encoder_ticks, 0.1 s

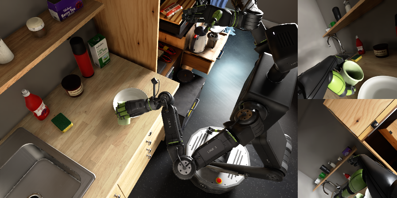R joints 125 19 -64 114 -130 81 -19, 383 100 510, 41 91 -4, 91 -41 5, 96, tips 15 -12 123, 21 106 124, 4 106 125, -13 107 122, -28 104 102. L joints 53 58 -46 117 10 -92 92, 562 374 111, 56 14 -82, -52 -71 -48, 59, tips 15 -10 124, 21 -84 125, 4 -84 125, -13 -82 122, -28 -81 109. Torso joints 378. Camera 194 767 990, 28 -48 -83, -86 -50 0
3472,2263,1315,3343,564,2971,1837,96,15,-12,123,21,106,124,4,106,125,-13,107,122,-28,104,102,2653,2713,1521,3381,2160,1002,3096,59,15,-10,124,21,-84,125,4,-84,125,-13,-82,122,-28,-81,109,378

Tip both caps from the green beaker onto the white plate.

3472,2263,1315,3343,564,2971,1837,96,15,-12,123,21,106,124,4,106,125,-13,107,122,-28,104,102,2663,2700,1486,3383,2142,985,3034,44,15,-25,123,21,-77,125,4,-78,125,-12,-81,122,-28,-81,109,378
